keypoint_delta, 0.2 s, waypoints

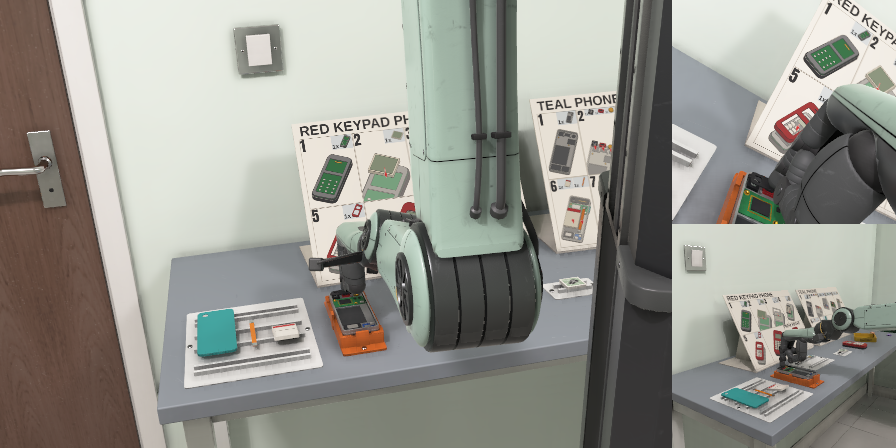R -11 505 1003, -15 92 37, -9 -39 92, 0, tips 27 53 96, 23 60 150, 7 53 90, -13 48 80. Base. Camera 1350, -2 37 93, 100 6 0

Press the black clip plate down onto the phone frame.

R499501498500500501500500501t500500500i500498499m500500500r500500501 B500500500
